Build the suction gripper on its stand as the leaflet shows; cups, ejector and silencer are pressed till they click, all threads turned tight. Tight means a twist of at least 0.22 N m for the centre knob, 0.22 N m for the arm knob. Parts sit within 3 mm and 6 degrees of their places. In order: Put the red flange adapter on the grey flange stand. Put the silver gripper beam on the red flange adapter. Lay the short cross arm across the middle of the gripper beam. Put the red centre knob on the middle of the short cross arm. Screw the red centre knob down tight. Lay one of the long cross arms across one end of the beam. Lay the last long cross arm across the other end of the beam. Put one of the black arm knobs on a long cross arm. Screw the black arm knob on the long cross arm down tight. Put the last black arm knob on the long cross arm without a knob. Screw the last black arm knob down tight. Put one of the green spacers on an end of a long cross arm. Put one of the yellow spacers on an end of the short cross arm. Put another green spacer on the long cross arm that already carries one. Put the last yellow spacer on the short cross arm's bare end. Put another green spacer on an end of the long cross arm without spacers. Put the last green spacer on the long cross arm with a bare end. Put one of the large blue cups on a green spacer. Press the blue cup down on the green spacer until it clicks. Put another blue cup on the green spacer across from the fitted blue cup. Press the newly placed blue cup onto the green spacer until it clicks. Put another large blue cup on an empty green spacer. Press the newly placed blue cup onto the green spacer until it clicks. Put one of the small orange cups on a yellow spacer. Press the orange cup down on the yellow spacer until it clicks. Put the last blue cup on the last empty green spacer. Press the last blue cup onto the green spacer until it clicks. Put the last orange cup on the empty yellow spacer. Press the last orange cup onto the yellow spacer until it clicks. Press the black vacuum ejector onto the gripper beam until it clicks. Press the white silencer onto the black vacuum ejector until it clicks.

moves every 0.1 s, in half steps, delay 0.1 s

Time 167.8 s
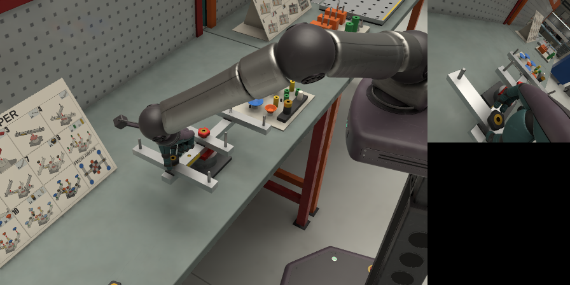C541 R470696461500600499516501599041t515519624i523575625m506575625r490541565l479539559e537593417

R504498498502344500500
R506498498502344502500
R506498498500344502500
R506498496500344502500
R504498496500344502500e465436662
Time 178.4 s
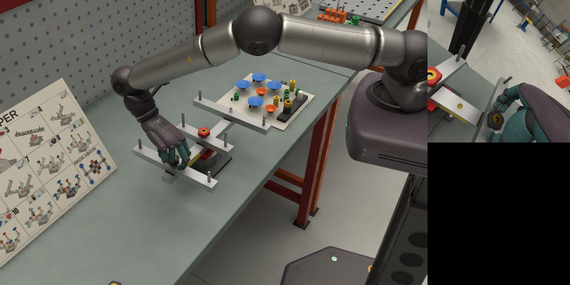C541 R471696460500600499582500442041t515519624i524575626m507575625r490540566l479539560e521602456

R502498502500482500500
Rt500505500i500494500m500495500
Rt500499500i500494500m500495500
Ri500494500m500495500
Ri500499500m500495500
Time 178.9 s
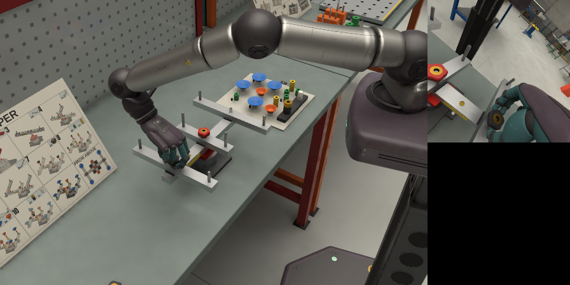C541 R470696461500600499586500449031t515522624i524568626m506568625r490540566l479539560e521604455

Rm500498500
Rt500509498i499494498m500497498r500500499l500500499
Rt501517496i499489497m499493497r500500497l500500497
Rt502522494i498486496m499490495l501500497
R504498502500508500500t502520495m499490496r500500497
R504498502500546500500t502513498i499490498m500493498r500500497l501501498
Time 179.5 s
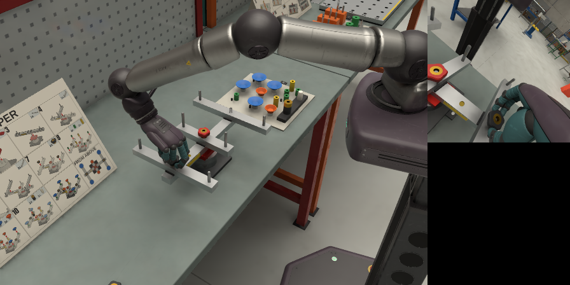C541 R470696461500600500586500449026t515524624i524566626m506565625r490540563l479539557e521604455

R502498502500592500500m500494498l501500498
R502498502500628500500t503514497r500500497l500500498e519428536
R502498502500648500500t503516496i498490497m500492497r500500497l500500498
R502498502500656500500t503518495i498489496l500500498
R502498502500658500500t504520494i498487496m500491496r500501498l500501498
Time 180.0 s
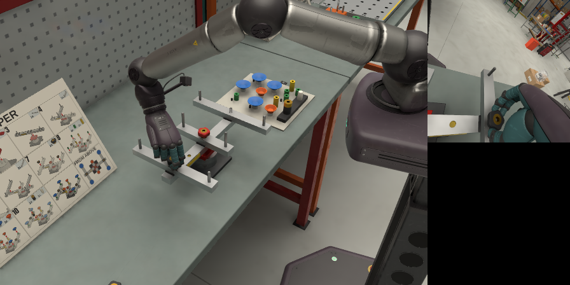C541 R470696461500600500536500407026t514524624i524566626m506565625r490540559l479540554e523595459

R504498502500658500500r500501498l500501498
R504498502498658500500i498488497m499491497
R504498502498658500500t504521494m499492497r500501499l500501499
R504498502500658500500
R506498502500652500500
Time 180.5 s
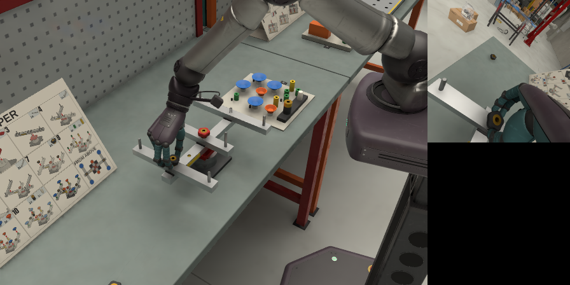C541 R470696461500600499435499424026t515523624i524564626m506563624r490541557l478541551e531577458

R508498503500646500500i498490497m500494498r499502499
R510500503500644498500e538486379
R510500501500646498500e541512337
R510500499500650498500e545536315
R508498499500654500500
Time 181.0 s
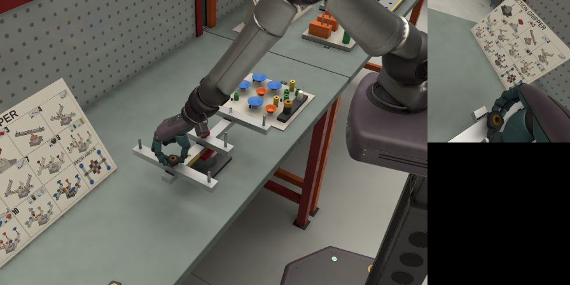C541 R470696462500600500401500513026t515523624i524564626m506563625r490543556l478541551e539570442

R506498496502656500500
R506498496502656500500
R504498494502656500500
R504498494500656500500e475588464
R502500494500658500500
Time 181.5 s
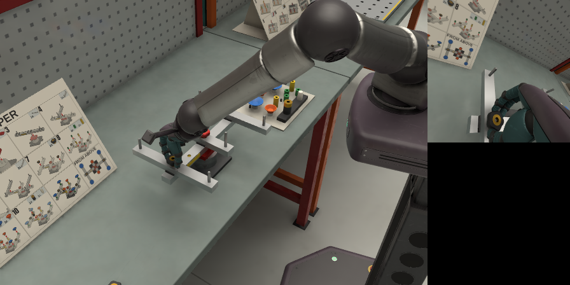C541 R471696462500600500462500593026t515523624i524565626m506564625r490543556l478541551e544582415

R502500494500658500500
R502500494500658500500
R500500494500656498500t505521495
R500498496500626498500t503510498i499495498m500497499
R500498498498580498500t500499500i499500500m500499500
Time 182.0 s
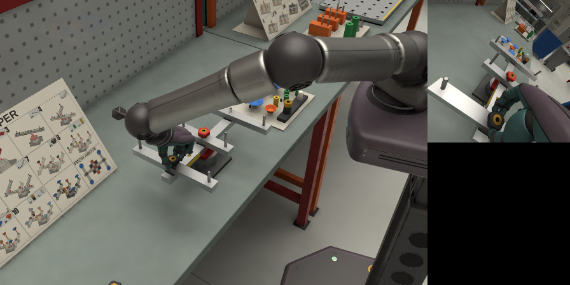C541 R471696461499600500563500578026t513524624i524565626m506565625r490543556l478541551e533599420

Rt500497500i500502500m500501500
Rt501495500i500504500m500503500
Rt502493500i500510499m500509499r500499502l500499502
Rt502495500m500510499r500499504l501497503
Rt501500501i500505500m500507500r500497505l501498505
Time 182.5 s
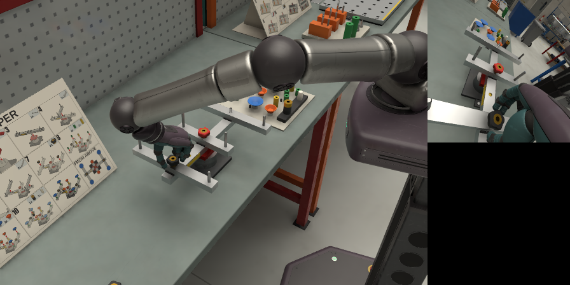C541 R471696461500600500580500560040t514517624i524573625m506572625r490542557l478541552e528604427

Rm500502501r500499506l500499503
R502498500500472500500i500499500r500500504l500500502
R502498500500426500500t500501500m500499500r500501503l500500502
R504498500500384500500m500499500r500500502
R504496500502360500500r500500502l501500502
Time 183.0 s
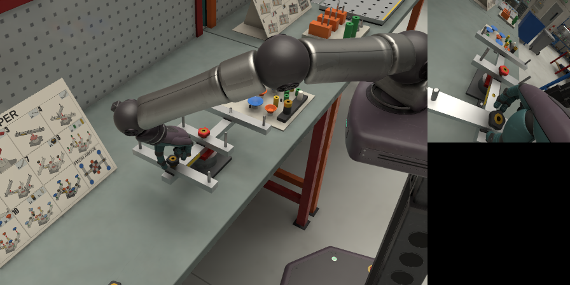C541 R470696461500600499566501575041t515519625i524575625m506576625r490541564l478539557e529603425

R504496502502350500500l501500502
R504496502502346500500r500500501
R504496500502344500500l500500501
R504498498502344502500
R504498496502344502500
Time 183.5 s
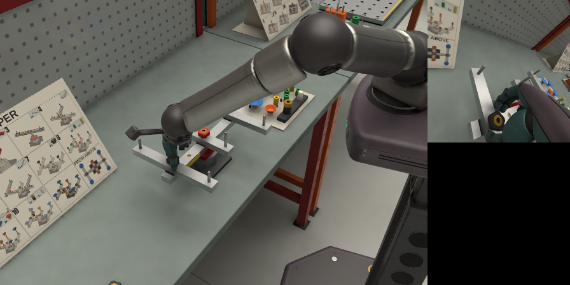C541 R470696462500600499472501596041t515519625i524575625m506575625r490541566l479539559e542587414

R506498496500344502500
R506498496500344502500
R504496496500344502500e461434669
R504496496498350502500
R504494494498362502500e467468690
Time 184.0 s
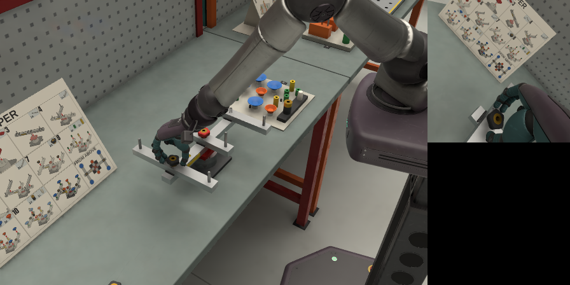C541 R470697462501600501406501534041t515519625i524575625m506575625r490541566l478539559e541572431

R502492496496370504500e472494646
R500492496496366504500e471520594
R504496498496358500500e463544563
R510500503498350498500
R511500507500348496500
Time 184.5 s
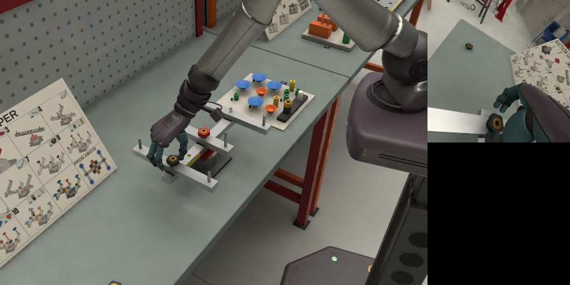C541 R469696460498600500423499437043t516516625i524575625m506575625r490541566l478539559e535571457

R511500509500346496500t498503499
R511500509502346496500t499503499
R509500509500344498500t499503499
R508500507500344498500t500502500
R506500506500346498500
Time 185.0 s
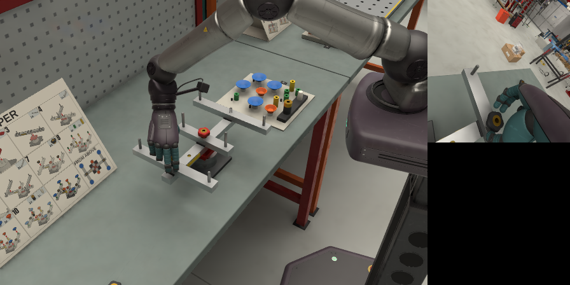C541 R470696460499600500505500400041t515519624i524575625m506575625r490541566l478539559e526586462

R506498504502354498500t500500501
R504498504502392498500
Rt500499500
R502498504500472498500
hold
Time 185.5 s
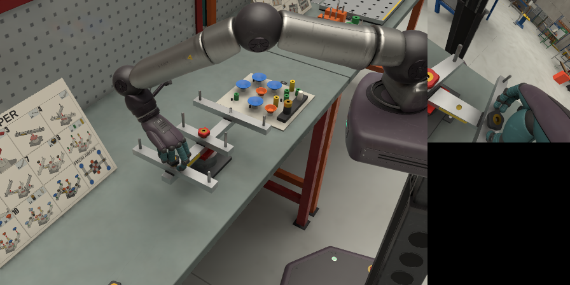C541 R471696461499600500580500440041t515519624i524575625m506575625r490541566l478539559e521601457

hold
hold
R504498500500492500500
R504498500500484500500
R504498500500478500500
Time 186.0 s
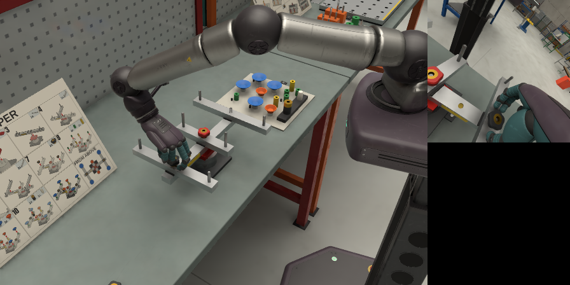C541 R471696461500600500583500444041t515519624i524575625m506575625r490541566l478539559e521602457

R502498500500476500500t500505500i500496500m500495500
R502498500500482500500
Ri500496500m500495500
R504498502t500501500i500496500m500495500
Rt500499500i500496500m500495500
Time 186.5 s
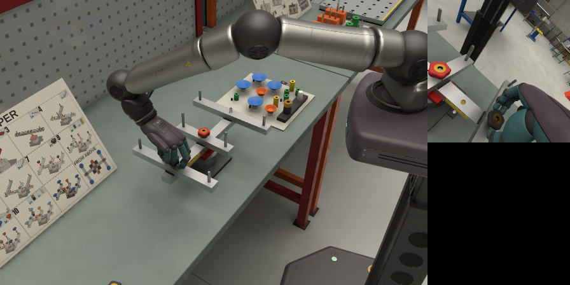C541 R470696461500600500589500454032t515523624i524571625m506570625r490541566l478539559e521604455

Ri500496500m500495500
Ri500496500m500499500
Ri500496500
Rt500505500i499499500m500497499
Rt501513498i499496499m500493498r500500498l500501498
R502498502500508502500i499495498r500500497l501500497
R502498502500546502500t501513497i499493498m500492497l501501497
R502498500500590502500t501514497r500500497l501501498e509454537
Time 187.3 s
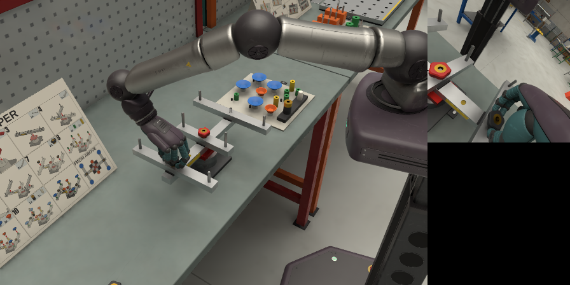C541 R471696461500600500589500454028t515523625i524567625m506566626r490541565l478539558e521604455

R502498502500626500500r500500497l501501498
R502498500500644500500t502516496i499492498m499491497l500500498
R502498502498652500500t502518495m499490496r500500497l500500498
R502496502498654500500t503520494i499491497l500500498
R502496502498654500500t503517496i499492498m500491497r500501497l500501498
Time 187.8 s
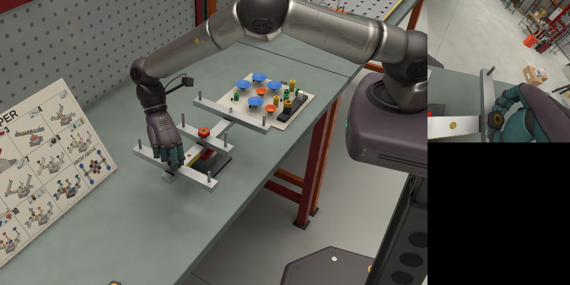C541 R470696461500600500532501405026t514524624i524566625m506565625r490541560l479540554e524592461

R502496502498654500500t503519495i498491498l500501498
R502496502500654500500t503520494m500490496r500501498
R504496502500652500500t502521494m500491496l500501499
R504496502500644500500r500501499e544434479
R506498502500636500500e538452455
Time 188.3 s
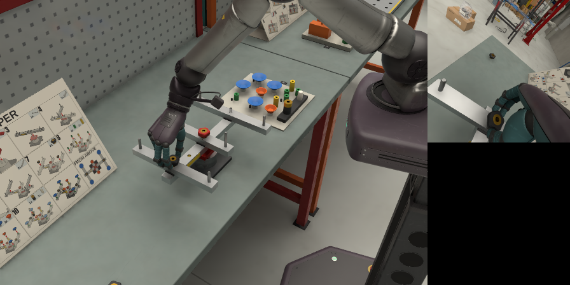C541 R470696461500600500434499425026t515523624i524565625m506564625r490542557l478541552e532575459

R508498503500630498500e532476398
R508498501500632498500e534500348
R508496501502618500500t502513497i499495498m500495498
R506496498502582500500t501501500i500499500m500498500
R506496498502544502500t501497500i500501500m500501500
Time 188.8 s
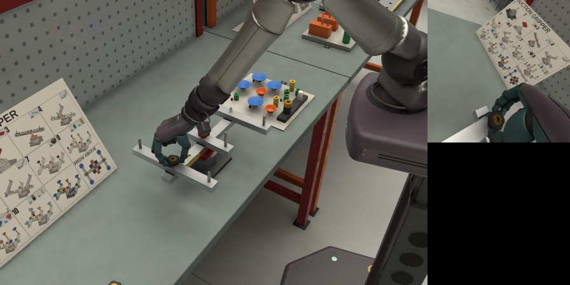C541 R470696461500600499400500498026t514524624i524565625m506565625r490542557l478542551e539570441

Rt501495500i500502500m500502499
Rt501492500i499507500m500507499r500499501l500499501
Rt501496500i499508499m500508499r500499504l500500503
Rt501499500i499507499l500499504
Ri500502500m500502500r500499507
